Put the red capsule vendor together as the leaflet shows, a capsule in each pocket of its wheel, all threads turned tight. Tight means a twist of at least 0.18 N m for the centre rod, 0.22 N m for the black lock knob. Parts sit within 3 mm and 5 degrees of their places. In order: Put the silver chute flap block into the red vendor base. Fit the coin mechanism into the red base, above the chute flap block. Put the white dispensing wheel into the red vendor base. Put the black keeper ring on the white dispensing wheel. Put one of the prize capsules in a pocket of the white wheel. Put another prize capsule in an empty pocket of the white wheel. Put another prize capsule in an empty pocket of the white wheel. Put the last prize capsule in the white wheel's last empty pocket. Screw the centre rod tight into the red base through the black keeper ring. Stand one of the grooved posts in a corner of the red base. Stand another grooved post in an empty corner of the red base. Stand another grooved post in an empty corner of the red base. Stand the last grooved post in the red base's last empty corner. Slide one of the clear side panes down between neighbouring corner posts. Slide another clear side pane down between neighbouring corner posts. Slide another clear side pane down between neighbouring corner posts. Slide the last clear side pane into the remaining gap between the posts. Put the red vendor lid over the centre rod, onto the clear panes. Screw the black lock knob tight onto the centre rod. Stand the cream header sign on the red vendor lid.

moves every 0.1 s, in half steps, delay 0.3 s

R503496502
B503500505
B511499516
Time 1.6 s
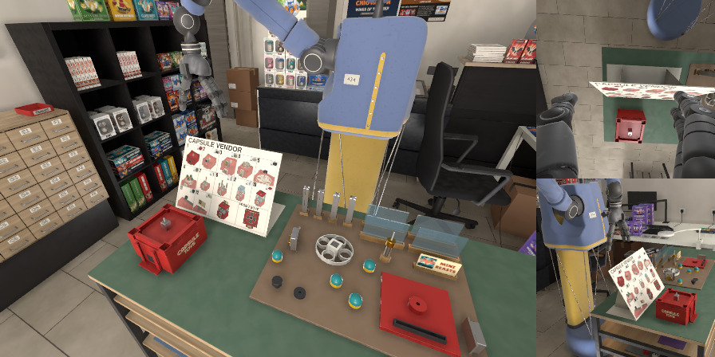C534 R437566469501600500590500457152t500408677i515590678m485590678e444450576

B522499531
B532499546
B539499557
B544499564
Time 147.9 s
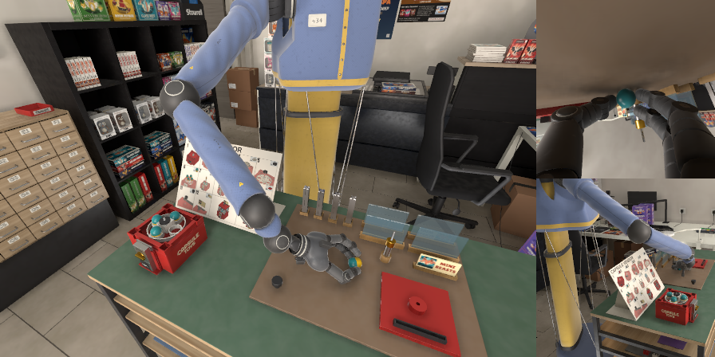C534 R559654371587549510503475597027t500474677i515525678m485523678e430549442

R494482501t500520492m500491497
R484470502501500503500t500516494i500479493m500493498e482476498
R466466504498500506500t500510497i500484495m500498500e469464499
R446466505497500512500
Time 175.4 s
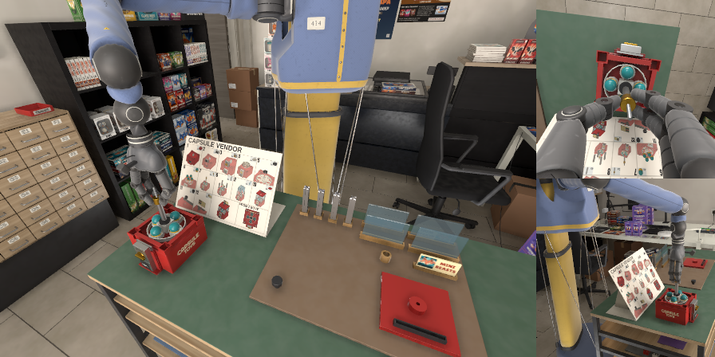C534 R415609394496600501412496547013t500482676i515518678m485518678e374476481

R500496500501598503500
R499496502499596502500
R499494502500596500500
R498496503500596500500
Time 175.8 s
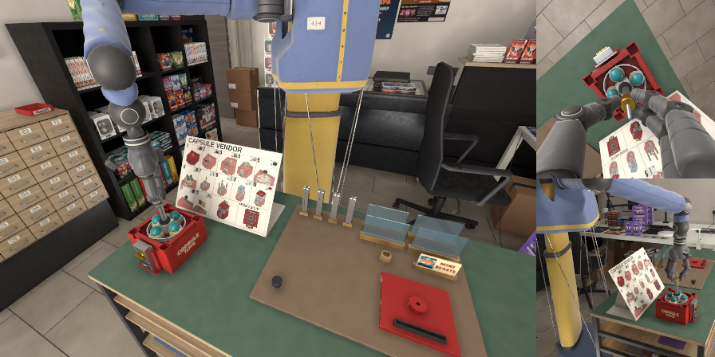C534 R414609394498600504466495594014t500482676i515517678m485518678e374478480

R501496503500596500500
R499494504502596501500
R499496504502596501500e498506506
R499496504500598500500
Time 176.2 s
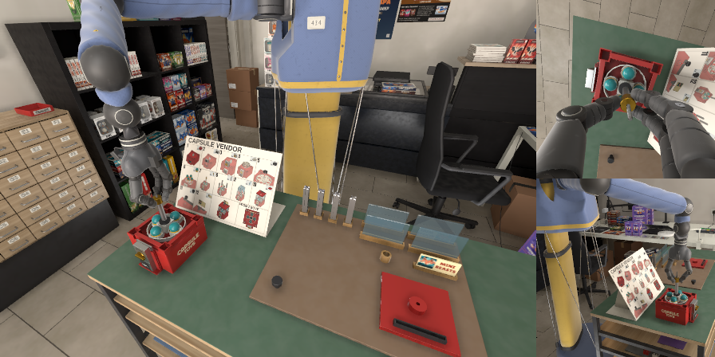C534 R413609394501600505538495592014t500482676i515518678m485518678e373481481

R501494506500598500500
R501496506501596498500e492510512
R501496506501594498500
R503494507500594500500
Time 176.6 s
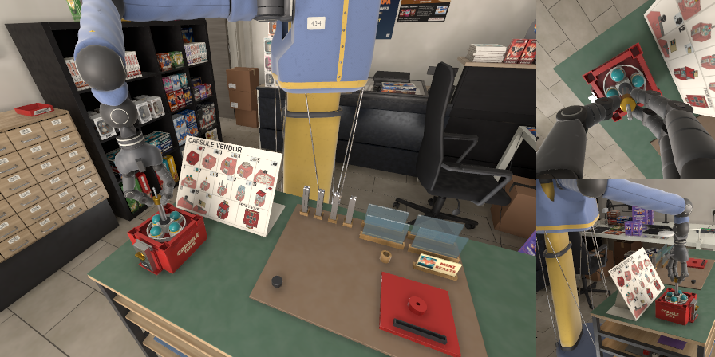C534 R413609394504600504591495542014t500482676i515518678m485518678e372484484

R504496505500594500500
R504496505500592500500e495504511
R504494505500592500500
R504496505500592500500
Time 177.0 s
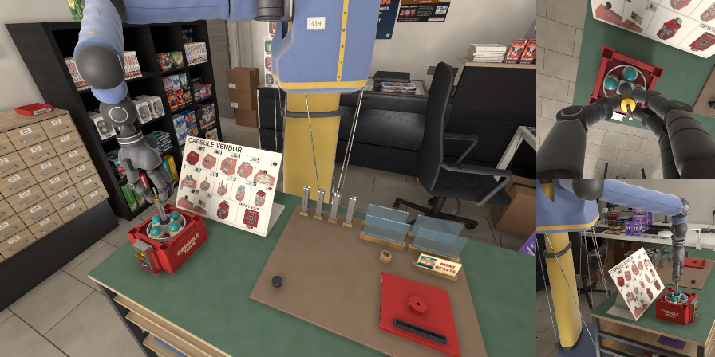C534 R413609395506600501596495471014t500482676i515518678m485518678e370486488

R504496505500592500500
R505494503501592498500
R505494503501590498500e499502502
R505496503500590500500
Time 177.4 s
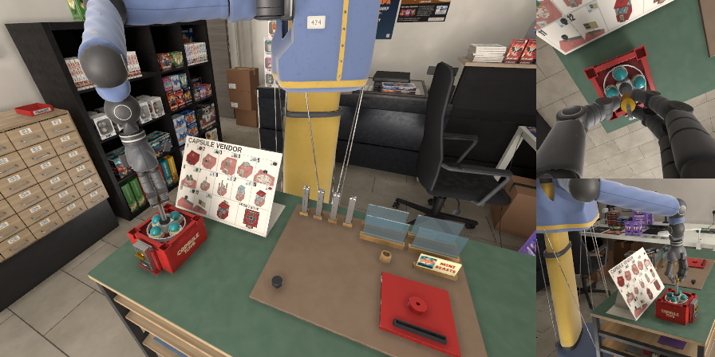C534 R413609395505600497554495416014t500482676i515518678m485518678e369487491

R506494502500590500500
R506494502500588500500
R505496503500580500500
R503494502500566500500i500490497m500486494e504500491
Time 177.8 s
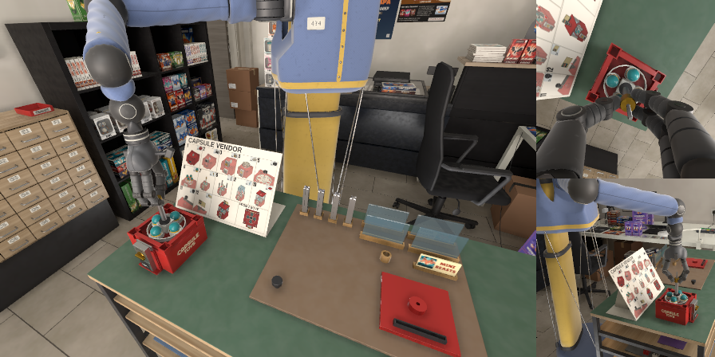C534 R414609395503600495488496401014t500482676i515518678m485518678e368488492

R503496502502540501500t500507498i500495499m500493498
R503496502500508500500t500499500i500500499m500500501
R501496503500476500500t500498500i500502500m500502500
R499496504500452500500t500497500i500503500m500503500
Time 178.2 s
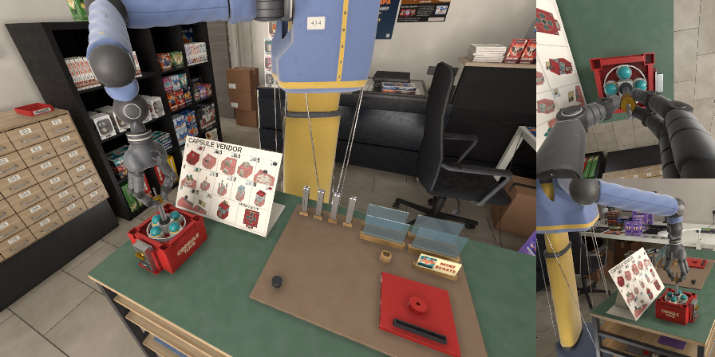C534 R414609395500600496438496422014t500482676i515518678m485518678e369490492

R499496502500432500500t500497500i500503500m500504500
R499496502502418501500m500503500
R502496501502410501500e504496491
R502496501502408501500
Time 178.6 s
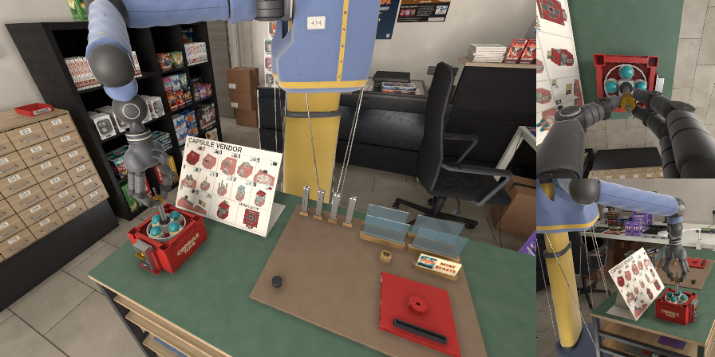C534 R414609395501600496457496410020t500479676i515521678m485520679e369489492

R500496500502408501500t500499500
R499498502502408501500e504494491
R500498500499406502500t500499500
R501496498499406502500t500499500i500501500
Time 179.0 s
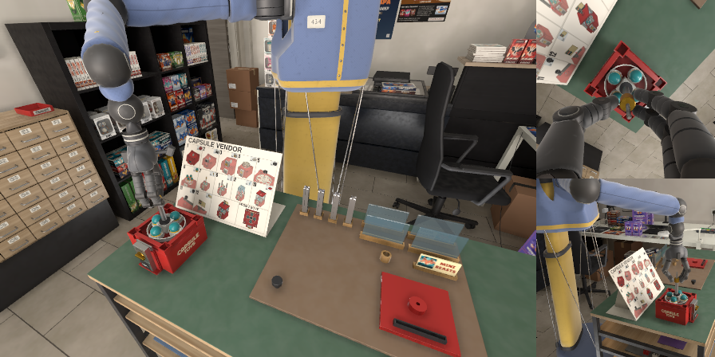C534 R413609395502600498524497403023t500477676i515522678m485523679e369488491

R502494501499408502500e504490486
R502496501500408500500
R503496499500408500500
R503498499500408500500
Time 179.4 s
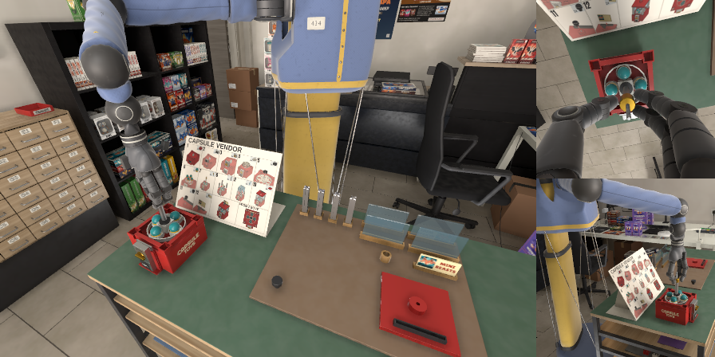C534 R413609395503600499582497443024t500476677i515523678m485523679e370487489

R503496499497408501500e503492488
R503496499497408501500
R503496499500406500500
R504498501500406500500e506492484
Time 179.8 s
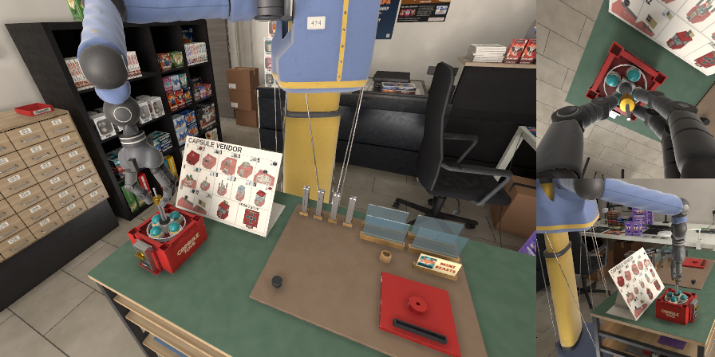C534 R413609394503600501599497510025t500476677i515523678m485523679e370485487

R504496501499404502500
R504494501499404502500
R505496503500404500500
R505496503500404500500e504492491
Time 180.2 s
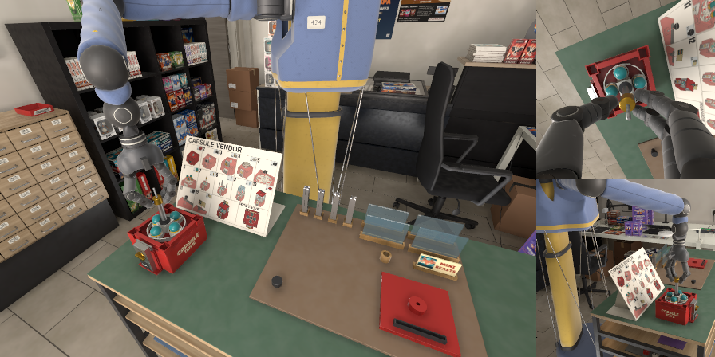C534 R413609394502600502568497573025t500476677i515523678m485523679e371483485

R506496502498404499500
R506496502498404499500e507488490
R505498503500404500500
R505496503499404502500
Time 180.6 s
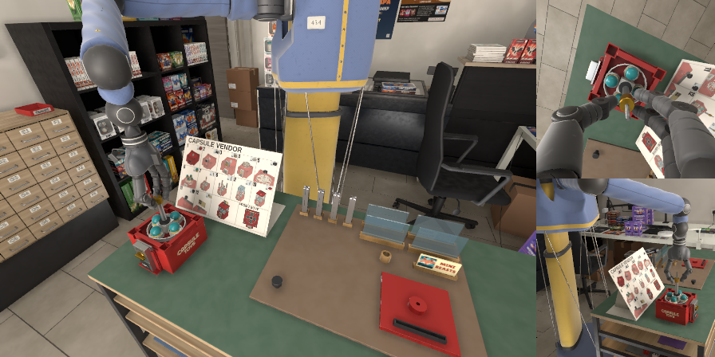C534 R414609394501600502501498600025t500476677i515523678m485523679e372481483

R504496505499404502500
R503496507498402499500e503490499
R501496506498402499500
R502494504500404500500
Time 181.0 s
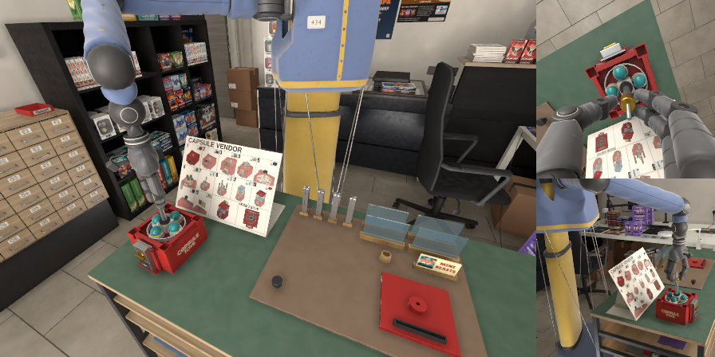C534 R414609394499600502433498575025t500476677i515523678m485523679e373478482

R502494504500410500500
R504498505500422500500e501492496
R502498504500440500500t500505500i500495500m500494499
R503498502500460500500
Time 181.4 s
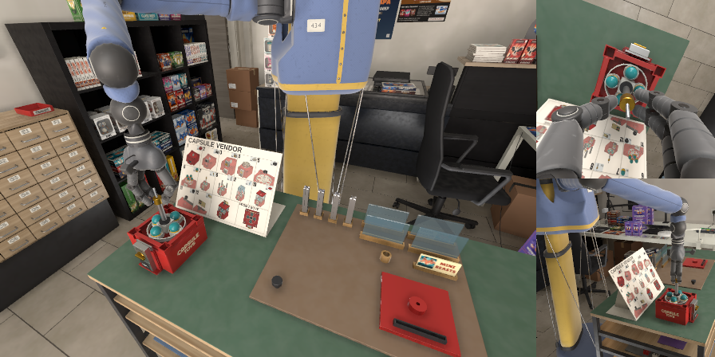C534 R414609394499600500401499510025t500476677i515523678m485523679e373476483

R501500506500478500500t500505500i500495500m500494500
Rt500503499i500497499m500497499
R502494501500498500500t500513495i500490496m500490496
Rt500517493i500487495m500488495
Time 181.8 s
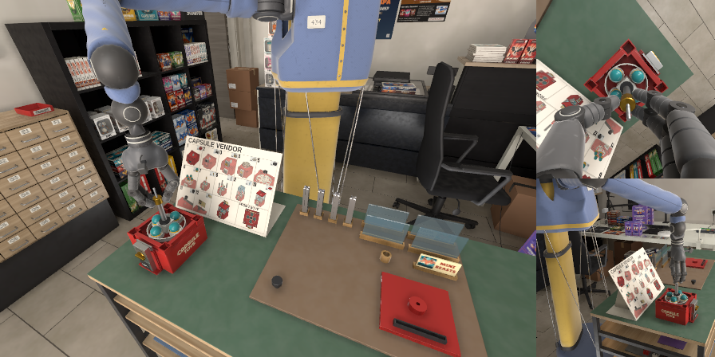C534 R414609395499600500405499470018t500479677i515520678m485519678e373475482

Rt500515494i500489496m500489496
R503494502t500515494i500489496
R503494502498502499500
R502494501497520501500t500514494
R502492501499544502500m500490497
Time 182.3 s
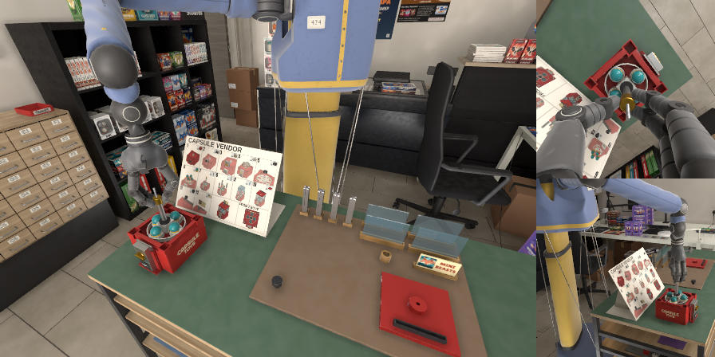C534 R414609395499600500405499468014t500481676i515518678m485517678e373475483

R503492499500566500500e503504495
R504492498500584500500t500516493i500488496m500489496e502506494
R503492499500592500500t500518492i500487495m500488495e503512495
R501494498500594500500i500486495m500487495e502510494
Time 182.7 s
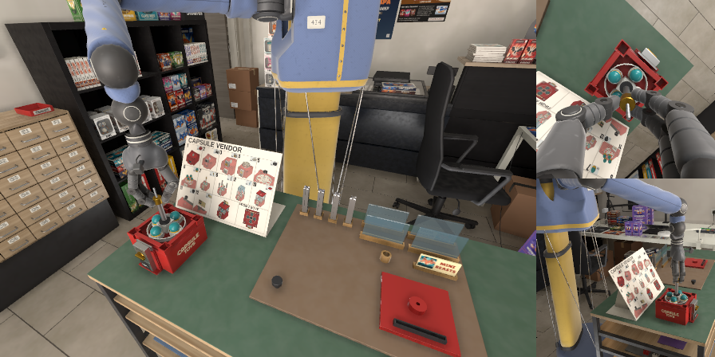C534 R414609395499600500400499491014t500481676i515518678m485516678e372475483

R500492500499594502500t500517493
R500494500499594502500
R500494500500594500500e502510497
R500494500500596500500
